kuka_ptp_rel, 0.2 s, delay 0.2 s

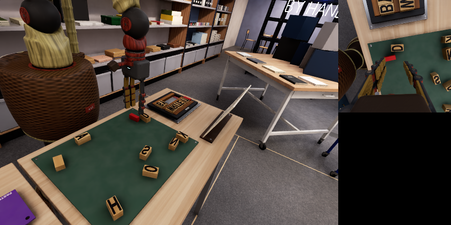R joints 9 3 39 105 1 32 -77, 484 -70 79, 1 1 -100, 92 -40 1, 51. Torso joints 255. Base. Camera 745 -567 411, -21 82 -53, 94 32 12

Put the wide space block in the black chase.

PTP_REL {A1 6.71, A2 0.48, A3 -0.14, A4 -0.54, A5 -0.58, A6 0.27, A7 -4.06}
